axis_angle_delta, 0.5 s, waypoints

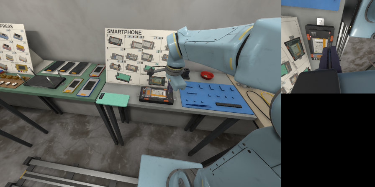R 387 113 98, 0 -2 -100, -96 -29 1, 7. Base. Head 8 46. Camera 19 196 426, 69 10 -72, 14 -99 0

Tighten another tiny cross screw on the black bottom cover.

position: 0.0 -0.4 -0.5; rotation: 0.01 -0.01 -1.00 57.3; gripper: 0.0
base: 0.0 0.0 0.0
